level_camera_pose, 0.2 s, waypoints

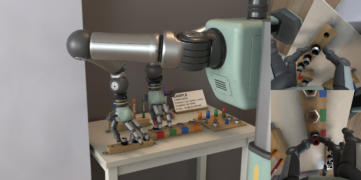R 85 575 1538, 5 100 -7, 41 -8 -91, 11, tips 0 -16 144, 23 78 145, 0 13 146, -23 78 145. L -57 602 1405, 6 100 -5, -81 7 58, 37, tips 0 29 145, 23 -102 129, 0 -26 147, -23 -102 129. Base. Camera 647, 0 27 96, 100 2 0
R521644634505600493541492409011t500500500i500500500m500500500r500500500 L486650601506600495419507558037t500500500i500500500m500500500r500500500 B500500500

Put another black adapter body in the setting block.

R521644634504600493541492409013t500499500m500501500 L486650601505600496419507559023t500493500i500501501m500509500r500501501 B501500499
